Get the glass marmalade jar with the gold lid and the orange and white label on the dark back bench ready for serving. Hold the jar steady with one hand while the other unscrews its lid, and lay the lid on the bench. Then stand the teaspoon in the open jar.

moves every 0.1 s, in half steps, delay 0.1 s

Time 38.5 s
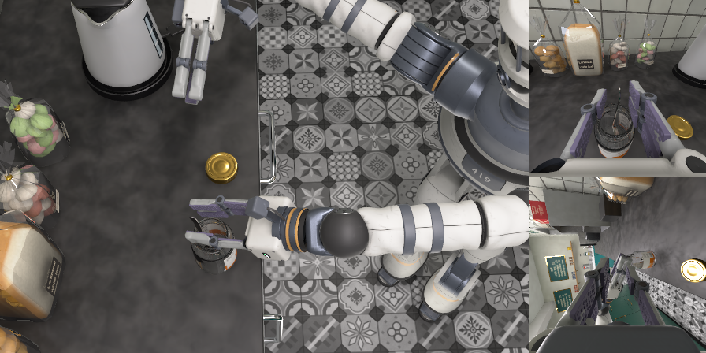C563 R469700396483536408505593536026e512727483 L473722350410536523523495597035e592707344

L532476492
L550460489
L561456485
L573454482
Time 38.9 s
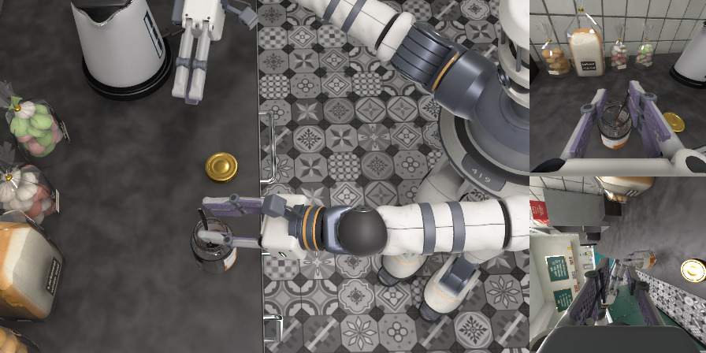C563 R469699396483536408505593536026e512727483 L480716348409535523522495597035e598700341

L590448477e591440463
L593448478e593448467
L580458482
L552474488
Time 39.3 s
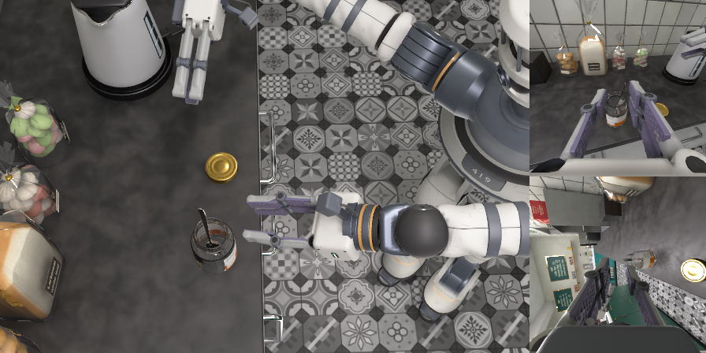C563 R469699396483536408505593536026e512727483 L497706343409535522522495597035e615688334

L524490494
hold
hold
hold
